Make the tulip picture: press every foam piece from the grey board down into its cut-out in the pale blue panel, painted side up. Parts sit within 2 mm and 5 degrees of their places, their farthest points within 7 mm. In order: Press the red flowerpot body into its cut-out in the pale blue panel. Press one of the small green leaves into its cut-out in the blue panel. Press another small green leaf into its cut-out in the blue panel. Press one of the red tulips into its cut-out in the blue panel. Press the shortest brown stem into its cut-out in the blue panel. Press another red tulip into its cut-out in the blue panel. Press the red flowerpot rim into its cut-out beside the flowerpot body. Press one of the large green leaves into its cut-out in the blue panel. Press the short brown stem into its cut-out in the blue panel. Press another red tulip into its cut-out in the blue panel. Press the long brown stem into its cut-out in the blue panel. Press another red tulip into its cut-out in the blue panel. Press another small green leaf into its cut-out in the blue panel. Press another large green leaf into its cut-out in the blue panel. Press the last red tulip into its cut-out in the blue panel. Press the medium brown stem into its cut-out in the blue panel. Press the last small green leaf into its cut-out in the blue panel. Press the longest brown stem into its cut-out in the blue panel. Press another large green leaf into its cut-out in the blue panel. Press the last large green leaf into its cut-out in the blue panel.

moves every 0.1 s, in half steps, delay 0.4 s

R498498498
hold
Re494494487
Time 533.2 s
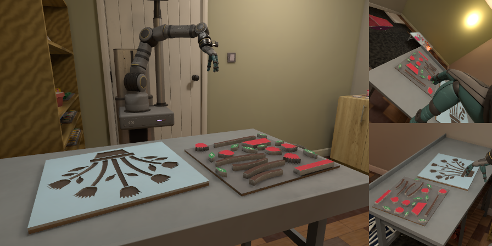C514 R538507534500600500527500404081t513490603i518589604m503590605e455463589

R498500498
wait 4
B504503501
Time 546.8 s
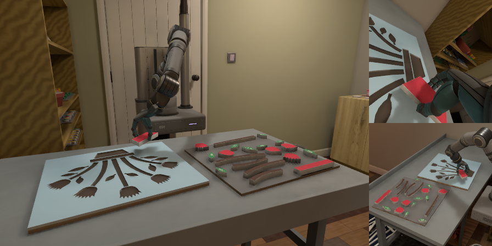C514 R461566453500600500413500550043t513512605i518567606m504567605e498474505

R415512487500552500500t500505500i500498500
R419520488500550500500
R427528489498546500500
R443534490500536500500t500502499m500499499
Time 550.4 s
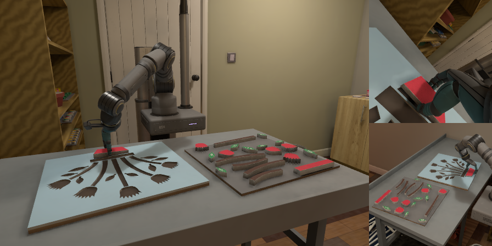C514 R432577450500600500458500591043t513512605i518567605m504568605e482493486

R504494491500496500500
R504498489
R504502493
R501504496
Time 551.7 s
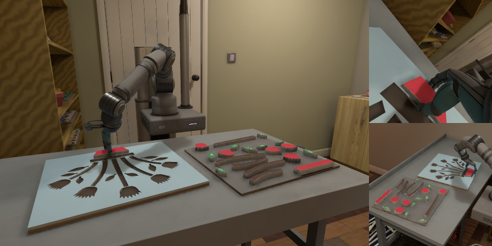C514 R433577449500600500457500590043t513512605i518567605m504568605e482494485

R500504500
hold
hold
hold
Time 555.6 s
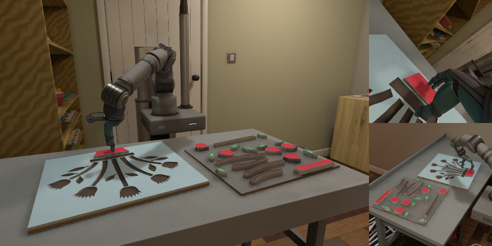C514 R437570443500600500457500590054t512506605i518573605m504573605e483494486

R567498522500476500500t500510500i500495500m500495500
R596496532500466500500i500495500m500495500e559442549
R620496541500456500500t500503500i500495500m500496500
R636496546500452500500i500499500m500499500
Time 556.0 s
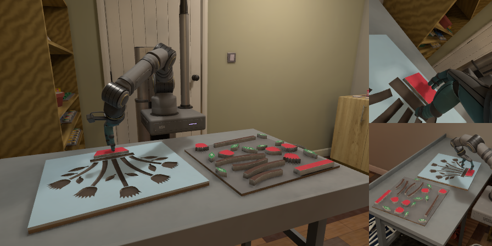C514 R439570443500600500455500589050t512508605i518570605m504570605e484493486

R641496549500448500500t501503499i500497500m500498500
R645496550502448500500t500501500i500499500m500499500
R645498550502448500500t500504500i500497500m500498500
R645498550502448498500t500499500i500499500
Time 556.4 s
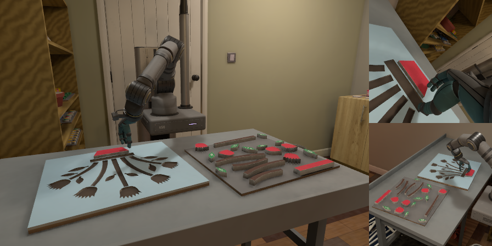C514 R455569448500600500438500578037t512515605i518565605m504564605e494483495

R645498550500448498500
R645496550500448498500t500499500
R645496550500448500500
R645496550500448500500
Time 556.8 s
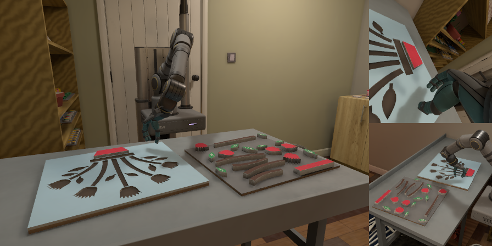C514 R478569456500600500418500558033t513517605i518563605m504563605e503476507

R645496550502448500500
R645496550502448500500
R645496548500448498500
R645496548500448498500
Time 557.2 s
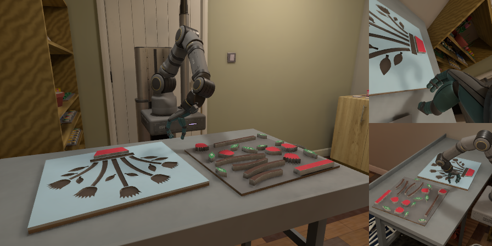C514 R501568464500600499405500532034t513516605i518563605m504563605e508472517

R647496548500448498500
R645498550500448500500
R645498550500448500500
R645498550500446500500
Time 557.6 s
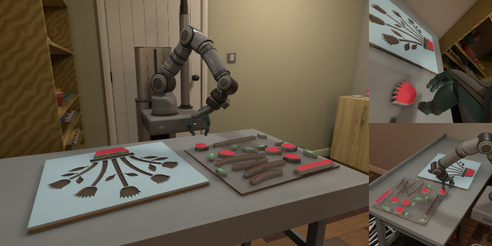C514 R524568471500600500400500504034t513516605i518563605m504563605e514473523

R645496548500446498500
R645498550502448498500
R643502549500448498500
R643510548500448498500
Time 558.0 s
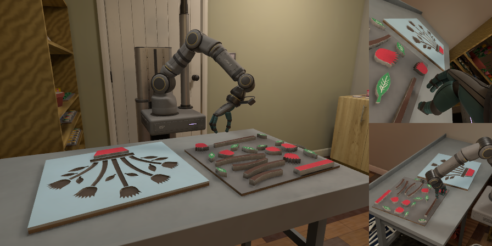C514 R547567479499600500403499476034t513516605i518563605m504563605e520477528

R636520546500450498500
R626528542500452498500
R599530534500462500500
R572528525500470498500
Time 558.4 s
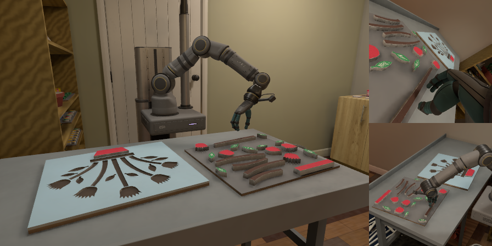C514 R570567487500600500414500450034t513516605i518563605m504563605e528484532

R542518513
hold
hold
hold
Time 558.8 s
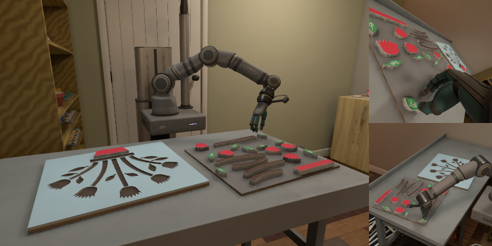C514 R587572493499600500427500432034t513516605i518563605m504563605e535495534

R498500500500500500500
hold
hold
hold
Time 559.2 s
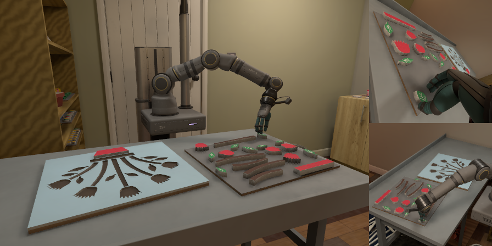C514 R590573494500600500430500429034t513516605i518563605m504563605e536496534

hold
R498498498
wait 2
R496506497t500506500i500494500m500494500
R497514495500498500500t500511500i500489500m500489500
R497522495t500503500i500499500m500499500
R497524495t500501500i500499500m500499500
R498522498t500504500i500496500m500496500
R498516500t500502499i500496499m500497499
R498510500t500502500i500498500m500498500
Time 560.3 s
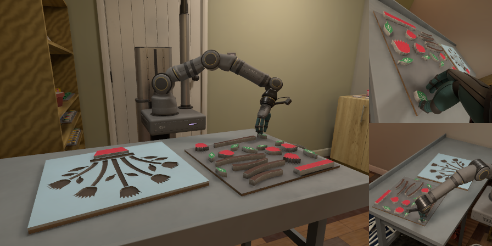C514 R590574493500600500430500429020t513523605i518556606m504556606e537497534

Rt500502500i500499500m500499500
Rt500503500i500498500
hold
Rt500503499
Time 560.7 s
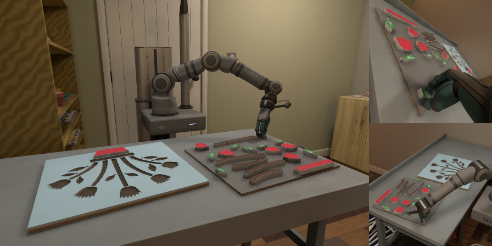C514 R589578493500600500430500428017t513524604i518554605m504554605e537499534

hold
hold
R498482498m500499500
R495464497
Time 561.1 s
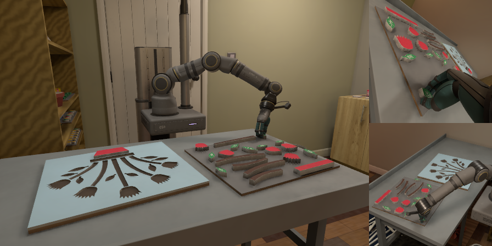C514 R589578493500600500430500428016t513525605i518553605m504554605e537499534

R477440483500496500500
R451428468500494500500
R421438445500490500500
R396456428500488500500e434408483
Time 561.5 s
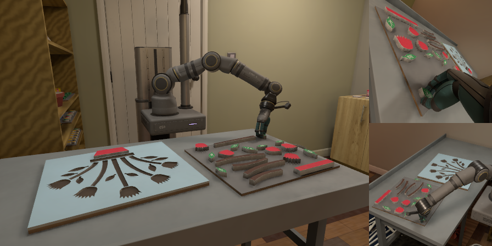C514 R589577493500600500430500428015t513526604i518553605m504553606e537498534

R380476418500486500500
R371488413500486500500
R369496412500486500500
R369498412500486500500
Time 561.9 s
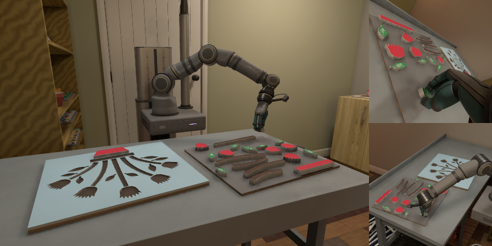C514 R582568488500600500433500426015t513526604i518553605m504553606e530485533

R369500412500484502500
R369500412500484502500
R369500410500486500500
R369500410500486500500
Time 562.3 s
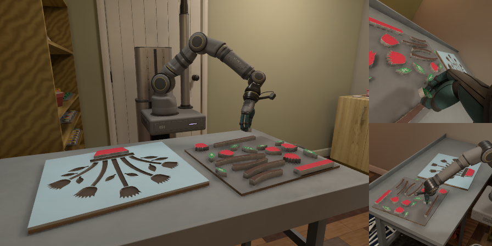C514 R563566474501600500439500421015t513526604i518553605m504553606e519474530

R369498410500486500500
R369498412500486500500
R369498412500486500500
R369500412500486500500
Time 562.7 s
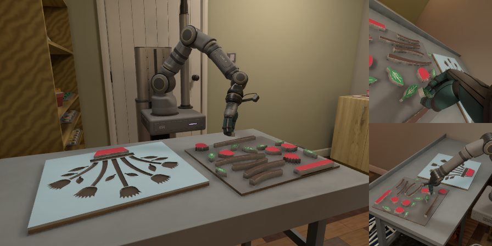C514 R543566461500600500445500416015t513526604i518553605m504553606e510469527

R369500410500484500500
R369500412500486500500
R369498412500486500500
R369498410498486500500
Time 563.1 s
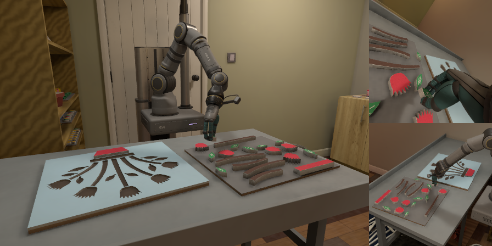C514 R523566447500600500452501412015t513526604i518553605m504553606e504467522

R369498410498486500500
R369500410498484500500
R369500410498484500500
R369504410498484500500
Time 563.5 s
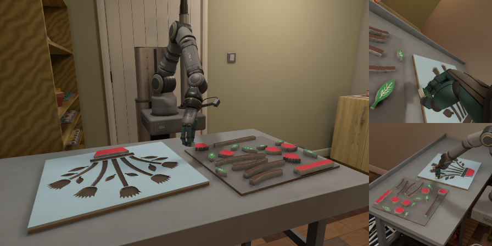C514 R502566433500600501459501409015t513526604i518553605m504553606e497468515

R374516415500486502500
R385528424500488500500
R412538443500492500500
R441540461498494500500
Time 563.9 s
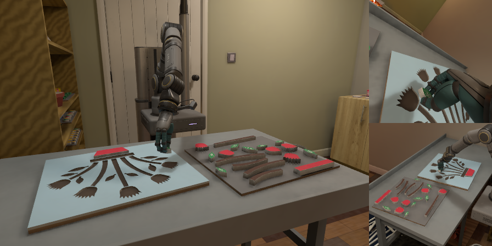C514 R483566419501600501467501406015t513526604i518553605m504553606e485471505

R468530479
R486518491
hold
hold
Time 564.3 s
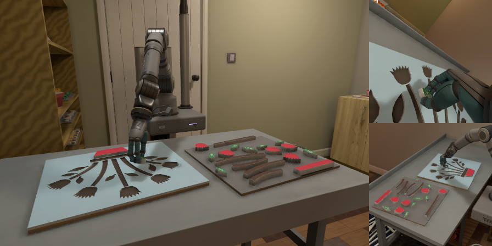C514 R466570408500600501473501404015t513526604i518553605m504553606e473478496

hold
hold
hold
hold
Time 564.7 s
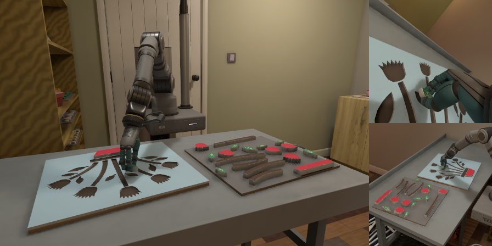C514 R463573406500600500474500403015t513526604i518553605m504553606e472480495

hold
R502500500
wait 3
R500504502500502500500
R500508502500504500500
R500512502
R500514500
